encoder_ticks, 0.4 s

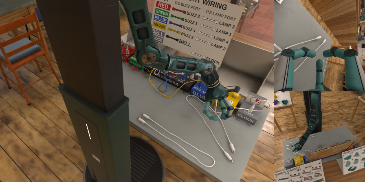R joints 47 6 71 -23 -47 129, 233 -384 77, -52 -61 -60, -82 17 54, 23, tips 0 -20 136, 17 10 137, -17 10 136. Torso joints 808. Base. Camera -417 -411 781, 57 43 -70, 60 -80 1
2585,2114,2860,1781,1509,3511,23,0,-20,136,17,10,137,-17,10,136,808,0,0,2048

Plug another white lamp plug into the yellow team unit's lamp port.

2681,2177,2786,1904,1561,3529,23,0,-20,136,18,10,137,-17,10,137,808,0,0,2048
